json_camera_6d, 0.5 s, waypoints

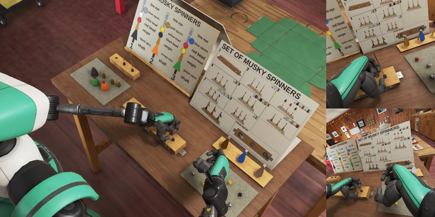R 129 157 1170, -47 -19 86, 81 -47 35, 11, tips 18 28 106, 18 65 107, 6 43 74, -10 40 66, -22 39 60. L 31 106 1347, 27 76 60, -66 60 -45, 10, tips 18 -29 107, 18 -65 108, 6 -44 74, -10 -41 66, -22 -39 59. Base. Camera 1181, 1 -60 -80
{"right": {"position": [0.129, 0.157, 1.170], "rotation": [-0.335, -0.865, -0.373, 0.814, -0.465, 0.348], "gripper": 0.011, "thumb": [0.018, 0.028, 0.106], "index": [0.018, 0.065, 0.107], "middle": [0.006, 0.043, 0.074], "ring": [-0.010, 0.040, 0.066], "little": [-0.022, 0.039, 0.060]}, "left": {"position": [0.031, 0.106, 1.347], "rotation": [0.699, 0.273, -0.661, -0.662, 0.596, -0.455], "gripper": 0.010, "thumb": [0.018, -0.029, 0.107], "index": [0.018, -0.065, 0.108], "middle": [0.006, -0.044, 0.074], "ring": [-0.010, -0.041, 0.066], "little": [-0.022, -0.039, 0.059]}, "base": [0.000, 0.000, 0.000]}

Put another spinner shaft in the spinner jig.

{"right": {"position": [0.128, 0.157, 1.170], "rotation": [-0.337, -0.866, -0.369, 0.813, -0.465, 0.350], "gripper": 0.011, "thumb": [0.018, 0.028, 0.106], "index": [0.018, 0.064, 0.108], "middle": [0.007, 0.044, 0.074], "ring": [-0.010, 0.040, 0.066], "little": [-0.022, 0.039, 0.060]}, "left": {"position": [-0.040, 0.022, 1.373], "rotation": [0.699, 0.274, -0.661, -0.663, 0.594, -0.455], "gripper": 0.010, "thumb": [0.018, -0.029, 0.107], "index": [0.018, -0.065, 0.108], "middle": [0.006, -0.044, 0.074], "ring": [-0.010, -0.041, 0.066], "little": [-0.021, -0.039, 0.059]}, "base": [0.000, 0.000, 0.000]}
